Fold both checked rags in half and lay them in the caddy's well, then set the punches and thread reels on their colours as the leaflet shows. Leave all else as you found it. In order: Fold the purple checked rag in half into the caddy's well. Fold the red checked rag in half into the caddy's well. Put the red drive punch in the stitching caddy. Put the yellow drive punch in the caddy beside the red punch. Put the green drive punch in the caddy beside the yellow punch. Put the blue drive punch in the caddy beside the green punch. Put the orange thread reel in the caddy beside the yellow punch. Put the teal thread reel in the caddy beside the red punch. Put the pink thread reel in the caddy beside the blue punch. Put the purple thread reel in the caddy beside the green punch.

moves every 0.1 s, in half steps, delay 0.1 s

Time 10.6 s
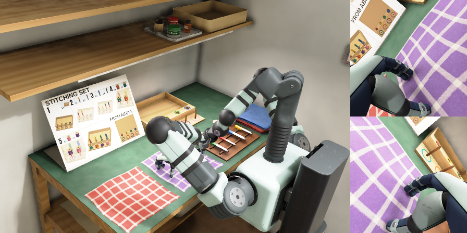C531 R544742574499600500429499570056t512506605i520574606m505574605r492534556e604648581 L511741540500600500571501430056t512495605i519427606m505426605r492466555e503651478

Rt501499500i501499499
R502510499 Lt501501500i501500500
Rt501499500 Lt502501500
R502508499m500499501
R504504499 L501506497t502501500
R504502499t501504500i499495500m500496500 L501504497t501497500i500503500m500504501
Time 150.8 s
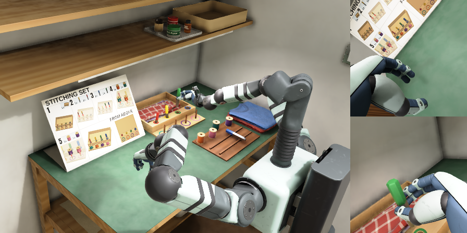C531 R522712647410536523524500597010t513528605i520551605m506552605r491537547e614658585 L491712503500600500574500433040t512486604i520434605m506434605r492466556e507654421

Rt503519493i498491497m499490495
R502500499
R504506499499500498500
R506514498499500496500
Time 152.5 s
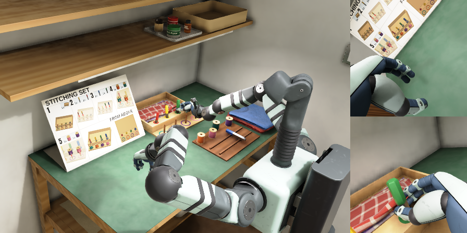C531 R523728646411539522524501597010t513528605i520551605m505551605r491537547e610666588 L491712503500600500574500433040t512486604i520434605m506434605r492466556e507654421

Rt500505498i500498499m500498499
Rt500499500i500501500m500501500
R502500499
Ri500501500m500501500
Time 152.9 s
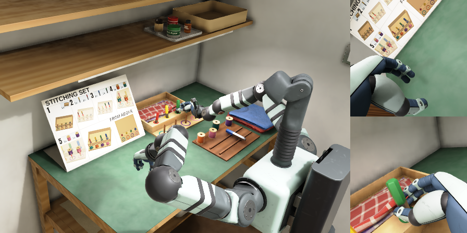C531 R523728646411539522525501597013t513526605i520552605m505552605r491537547e610666588 L491712503500600500574500433040t512486604i520434605m506434605r492466556e507654421

R504496499t500499500i500501500m500501500
R515486495t500497500i500503500m500503500
R529476492i500503500
R544466486497502497500t500497500r500499501
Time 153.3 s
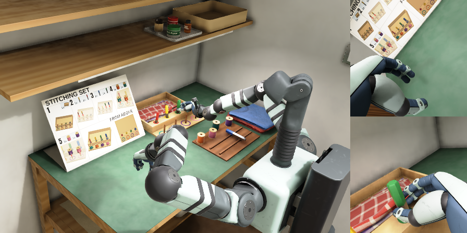C531 R525727646411540522524501597017t513525605i520555605m505554605r491537547e611665588 L490712503500600500574500433040t512486604i520434605m506434605r492466556e507654421

R553466483490502491500r500498503
R555474476485500482500t499498500i500501500m500501500r500499504
R552486473479500476500r500499505
R550490474475502471500m500501500r500499505
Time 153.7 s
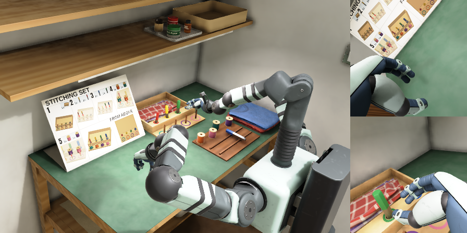C531 R536721641415550519526507596021t513522605i520556605m505556605r491535550e621656586 L491712503500600500574500433040t512486604i520434605m506434605r492466556e507654421

R549492472475502471500
R551492471477500470500r500499503
R552492473477500470500
R549494472474502469500r500500501
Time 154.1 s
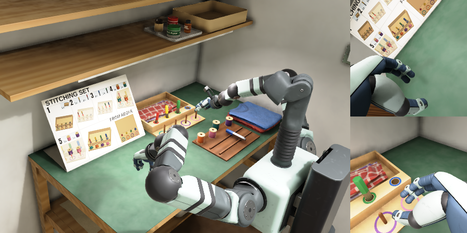C531 R547720635429569509529519594023t513522605i520557605m505557605r491534555e628648582 L491712503500600500574500433040t512486604i520434605m506434605r492466556e507654421

R549494472474502469500
R549494472475500471500
R547494472475500471500
R550494474475502471500
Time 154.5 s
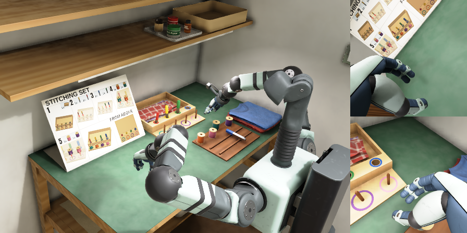C531 R559720629446584494536529589023t513521605i520557605m505557605r491534556e629643577 L491712503500600500574500433040t512486604i520434605m506434605r492466556e507654421

R550496474477502470500
R547494472477500470500
R547494472475500471500
R548496474475502471500
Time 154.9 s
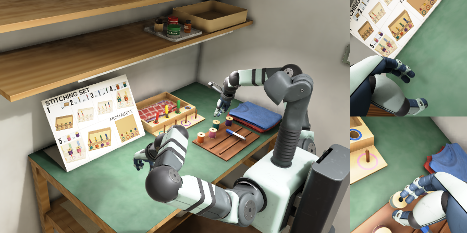C531 R570719623466591479544536583023t513521605i520557605m505557605r491534556e627640573 L491712503500600500574500433040t512486604i520434605m506434605r492466556e507654421

R550498474474500469500
R550498474474500469500
R550498474475502471500
R550498474477502470500
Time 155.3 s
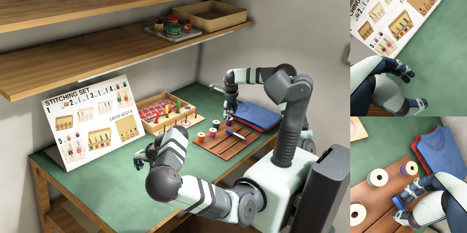C531 R581719617486591461553540575023t513521605i520557605m505557605r491534556e620638570 L491712503500600500574500433040t512486604i520434605m506434605r492466556e507654421

R546502475477500472500
R532518482483500483500
R516532490492500490500
R509526497
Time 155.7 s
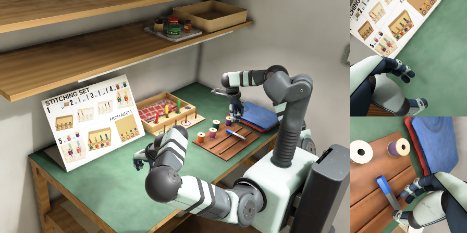C531 R589721612501586449561541568023t513521605i520557605m505557605r491534556e611639568 L490712503500600500574500433040t512486604i520434605m506434605r492466556e507654421

hold
hold
hold
R504510499
R508524499498500501500
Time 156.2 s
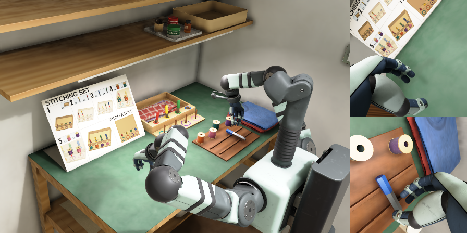C531 R590723612502586448561540568023t513521605i520557605m505557605r491534556e611641569 L491712503500600500574500433040t512486604i520434605m506434605r492466556e507654421

R515540499
R516548498
R512546498501498502500
R506540498
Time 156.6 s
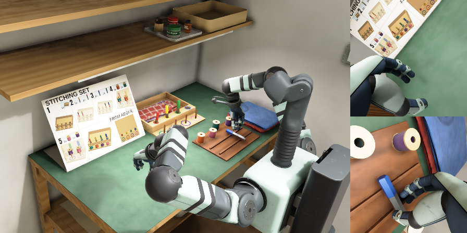C531 R592731612502585447561541568023t513521605i520557605m505557605r491534556e613643573 L491712503500600500574500433040t512486604i520434605m506434605r492466556e507654421

R504528499
R502518499
hold
hold
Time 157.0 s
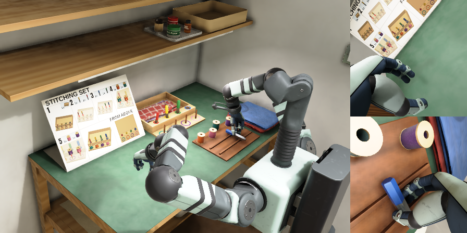C531 R593738612502585448560541569022t513521605i520557605m505557605r491534556e614646576 L491712503500600500574500433040t512486604i520434605m506434605r492466556e507654421

Rt500503500i500500501m500499501
Rt500506500i500497501m500496501
Rt500506500m500495500
Rt500501499i500495500m500494499
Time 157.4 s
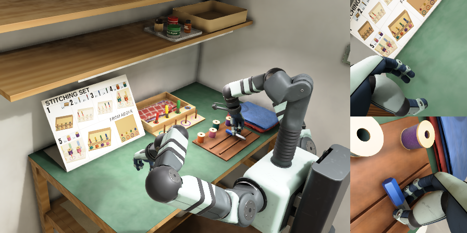C531 R593738612502585448560541569018t513524605i520554606m505555606r491534556e614646576 L491712503500600500574500433040t512486604i520434605m506434605r492466556e507654421

Rt500500499i500494499m500494499
Ri500494500m500499500
Rt501508498i500499499m500498499
Rt502517496i499497499m500496498r500500498
Rt502523493i498493497m499492496
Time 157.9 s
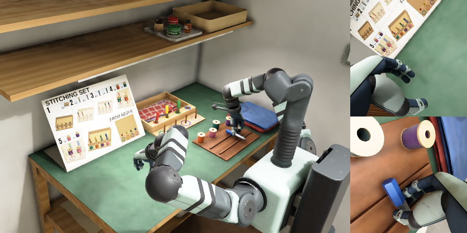C531 R593738612502585448560541569015t512523605i520550606m505551606r491534556e614646576 L491712503500600500574500433040t512486604i520434605m506434605r492466556e507654421

R502500499i498491497m499491496r500500497
Ri498489496m499490495
Rr500500498
Rr500500498
Rr500500498
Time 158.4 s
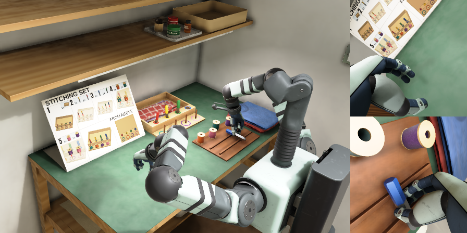C531 R593738612502585448560541569012t512526604i519551605m504551605r491534552e614646576 L491712503500600500574500433040t512486604i520434605m506434605r492466556e507654421

hold
R502496499r500501498
R504482499503500503500
R502464499508500510500
R496446501512500517500r500501498
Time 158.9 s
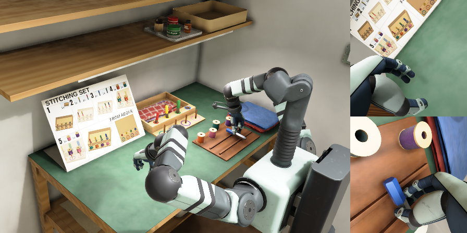C531 R593736612500586449559541569012t512526604i519551605m504551605r491535549e615645576 L490712503500600500574500433040t512486604i520434605m506434605r492466556e507654421

R490436508518500521500
R478444521521500524500
R465458534522500526500
R459468540522498526500
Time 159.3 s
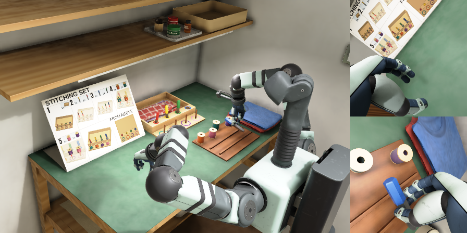C531 R588724616485591462552540575012t512526604i519551605m504551605r491536547e626639572 L491711503500600500574500433040t512486604i520434605m506434605r492466556e507654421

R457472541523498528500
R457472539523500528500
R459472538523500528500
R458474538525500527500
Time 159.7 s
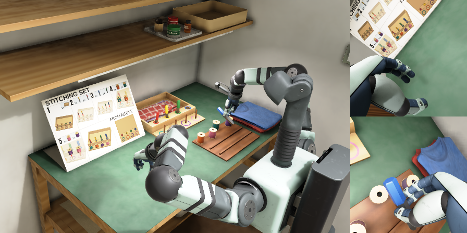C531 R578719625467591477544537582012t512526604i519551605m504551605r491536547e631639572 L491712503500600500574500433040t512486604i520434605m506434605r492466556e507654421

R457478539525500527500
R457480539523500528500
R457480541523500528500
R459482540523498528500
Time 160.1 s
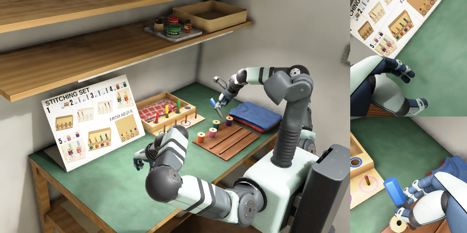C531 R567714635448585492537530588012t512526604i519551605m504551605r491536547e634641575 L491712503500600500574500433040t512486604i520434605m506434605r492466556e507654421

R457484539525498529500
R457486539525500529500
R458486538523500528500
R457488541523500528500
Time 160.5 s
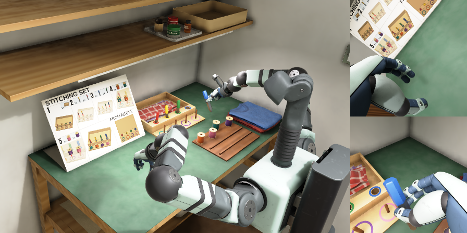C531 R557711644431573506530521593012t512526604i519551605m504551605r491536547e636645579 L491712503500600500574500433040t512486604i520434605m506434605r492466556e507654421

R457490541525500527500
R457492539525498527500
R455494540523498528500
R453500536523500528500
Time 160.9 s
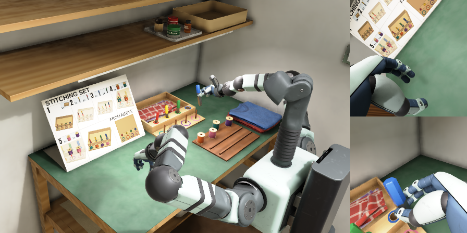C531 R547709654418555516526510596012t512526604i519551605m504551605r491536547e633651584 L491712503500600500574500433040t512486604i520434605m506434605r492466556e507654421

R453506530521500524500
R460510519518498519500
R469512509511498513500
R484508502505500509500
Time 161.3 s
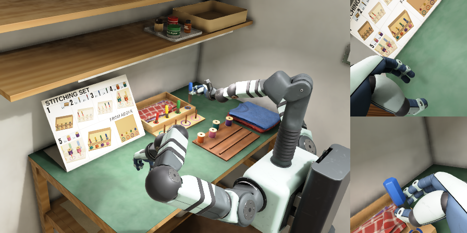C531 R537710660410538522525501597012t512526604i519551605m504551605r491536547e626659589 L491712503500600500574500433040t512486604i520434605m506434605r492466556e507654421

hold
hold
hold
hold
hold
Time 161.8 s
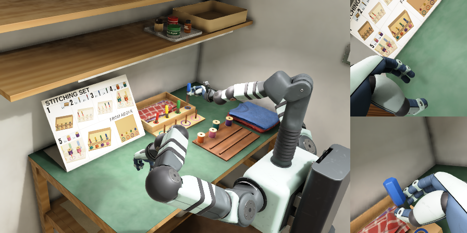C531 R535711660409536523525501597012t512526604i519551605m504551605r491536547e624661590 L491712503500600500574500433040t512486604i520434605m506434605r492466556e507654421

R504506499
R504514499
R506526500
R506534500499500503500
R504538499
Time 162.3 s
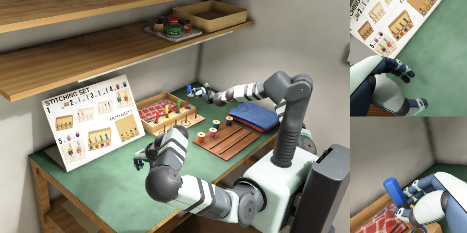C531 R536715660409536523525501597012t512526604i519551605m504551605r491536547e624663591 L491712503500600500574500433040t512486604i520434605m506434605r492466556e507654421

R502534499
R501534497t501520493m500491496r500501499
R501532497
R502524499
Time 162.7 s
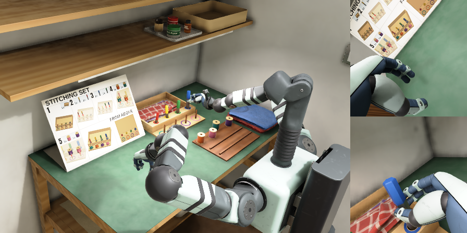C531 R536723660409535522525502597012t512526604i519551605m504551605r491536547e623668592 L491712503500600500574500433040t512486604i520434605m506434605r492466556e507654421

R502516499
hold
hold
hold
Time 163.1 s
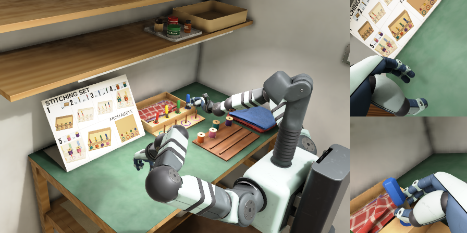C531 R536727660409535522525502597012t511526604i519551605m505551605r491537546e621670593 L491712503500600500574500433040t512486604i520434605m506434605r492466556e507654421

R502500499t501511497i500495498m500495498
Rt499500500i500499500m500499500
Rt500499500i500501500m500501500
hold
Rt500500499i500501500m500501500
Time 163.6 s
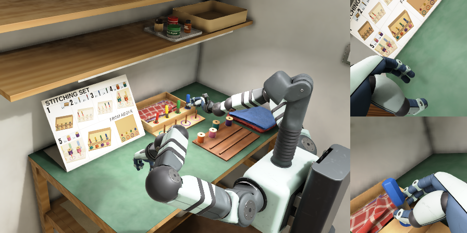C531 R536727660409535523525502597016t511523605i519552606m505552605r491537546e621670593 L491712503500600500574500433040t512486604i520434605m506434605r492466556e507654421

R503496497i500502500m500502500
R513488495t500497500i500504500m500504500
R524478491t500497500m500503500
R539470478501498496500t500498500
R543466461500494489500i500502500m500501500r500499503
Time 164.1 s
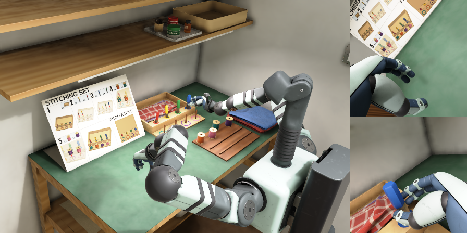C531 R539725660409535523525502597021t511522604i519555605m505555605r491537546e624668593 L491712503500600500574500433040t512486604i520434605m506434605r492466556e507654421

R539474437500490481500t501497500i500505500m500505500r500498505e553458483
R530486417499488473500t501494500i500508500m500508500r500498506
R526492406497486469500t501491500i500510500m501510500r500499505
R522494403497484467500r500499504
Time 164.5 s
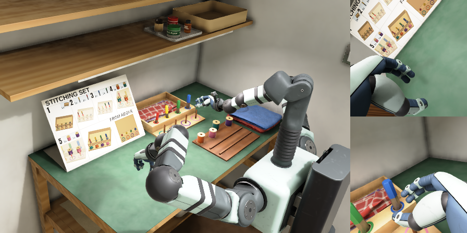C531 R547721647413547517519499598029t512519604i519560606m505560605r491535551e636658589 L491712503500600500574500433040t512486604i520434605m506434605r492466556e507654421

R523496405499482467500
R523496405499482467500
R522498403498484465500r500500501
R522498403498484465500
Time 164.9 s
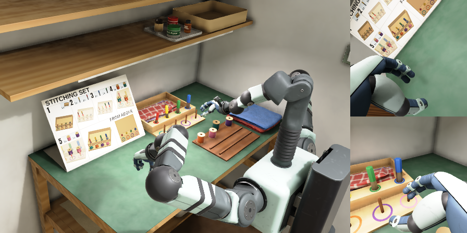C531 R552720626426567506505497600042t512512604i519567606m506567605r491534555e640647581 L491712503500600500574500433040t512486604i520434605m506434605r492466556e507654421

R521496403497484467500
R520498408497486469500
R512512432498490477500
R502524457499492485500
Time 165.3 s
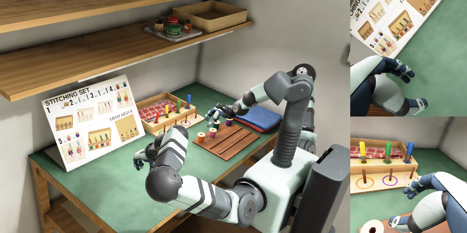C531 R558720605444583497493499600043t512512604i519567606m506567605r491534556e638636569 L491712503500600500574500433040t512486604i520434605m506434605r492466556e507654421

R498520482
R500508494499498498500
hold
R502496499500500500500
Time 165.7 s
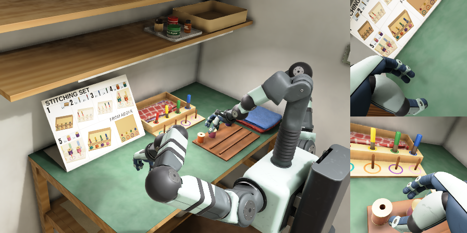C531 R558724599450587495490500599043t512512604i519567606m506567605r491534556e633635567 L490712503500600500574500433040t512486604i520434605m506434605r492466556e507654421

hold
R500500500
R492516496
R481530494
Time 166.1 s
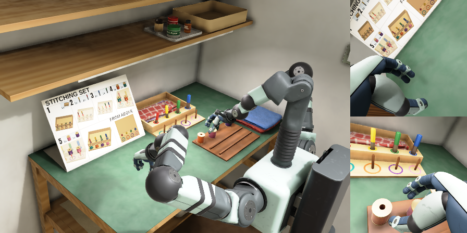C531 R558724599451587495490500599043t512512604i519567606m506567605r491534556e633635567 L491712503500600500574500433040t512486604i520434605m506434605r492466556e507654421

R473540495
R471542496
R480532497
R487522498
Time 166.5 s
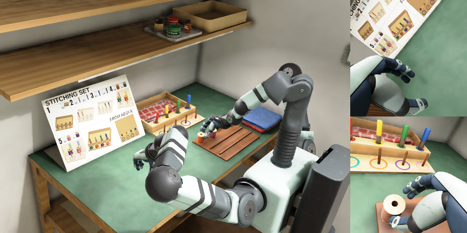C531 R552732598451587495490500599043t512512604i519567606m506567605r491534556e623638570 L490712503500600500574500433040t512486604i520434605m506434605r492466556e507654421

R495510498
hold
hold
Rt500502500i500498500m500498500
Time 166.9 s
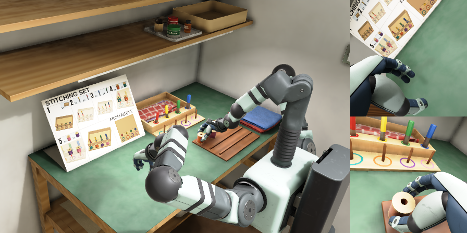C531 R550735598450587495490500599043t512512604i519567606m506567605r491534556e619639571 L491712503500600500574500433040t512486604i520434605m506434605r492466556e507654421

Rt500505500i500495500m500495500
Rm500495500
Rt500505500i500495500m500495500
Rt500504500i500494500m500495500
Rt500504500m500495500
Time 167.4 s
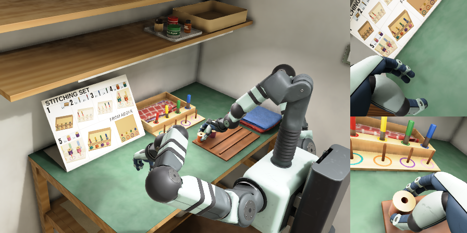C531 R550735598451587495490500599034t513516604i519562606m506562605r491534556e619639571 L491712503500600500574500433040t512486604i520434605m506434605r492466556e507654421

Rt500501500i500499500m500499500
Rt501506499i500498499m500498499r500500499
Rt501512498i500496499m499496498r500500497
Rt501514497i500494498m499494498
hold
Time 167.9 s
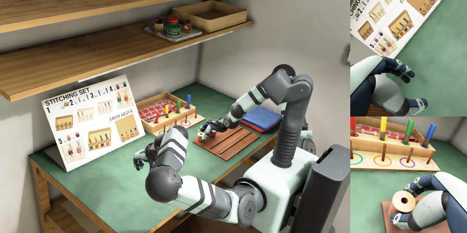C531 R550735598450587495490500599031t513517604i520560605m505560605r491534554e619639571 L491712503500600500574500433040t512486604i520434605m506434605r492466556e507654421

Rt501513497i499493498m500493498r500500498
Rt500511498i499494499m500494498r500500498
Rt500509499i499495500m500495499r500500498
Rr500500498
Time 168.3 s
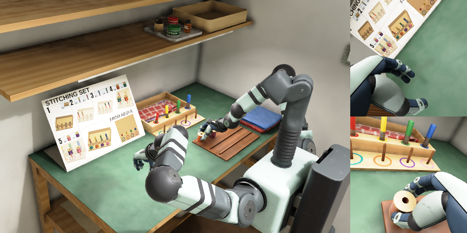C531 R550735598451587495490500599029t513518604i520559605m505560605r491534552e619639571 L491712503500600500574500433040t512486604i520434605m506434605r492466556e507654421

R502496499i499495499r500501498
R502480499r500501498
R501462502500502500500
R494448506500506500500
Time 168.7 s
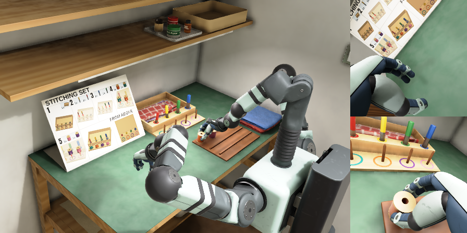C531 R550734598451587495490500599030t513517605i520559605m505560605r491534549e620638570 L490712503500600500574500433040t512486604i520434605m506434605r492466556e507654421

R484442514501512502500t500510498r500501498
R470454528500522500500
R455470540500530500500
R446478545500536500500
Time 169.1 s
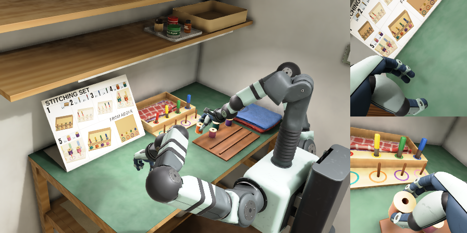C531 R547723602450587500500500600029t512517605i520559605m505560605r491535547e619634564 L491711503500600500574500433040t512486604i520434605m506434605r492466556e507654421

R445480547500538500500
R446480545501536502500
R450480544501534502500t501512497i499495499m501494498r500501500
R460484536501528502500t501513497i499494499
